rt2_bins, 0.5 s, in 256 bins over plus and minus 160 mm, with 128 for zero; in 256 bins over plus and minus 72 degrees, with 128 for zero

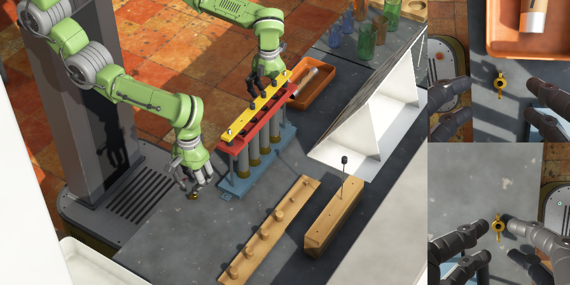R 466 -210 769, 0 0 -100, -100 1 0, 18, tips 18 -17 147, 18 17 147, -18 17 147, -18 -16 147. L 456 180 770, -1 0 -100, 100 -1 -1, 56, tips 18 36 147, 18 -36 147, -18 -36 147, -18 36 147. Base. Camera 1269 -1147 2147, -43 56 -71, 82 56 -6

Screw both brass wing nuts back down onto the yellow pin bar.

0 128 128 104 128 128 128 219 128 128 128 128 128 128 128 128 128 128 128 128 128 128 104 128 128 129 208 128 118 127 128 139 126 128 139 126 128 116 126 128 128 128
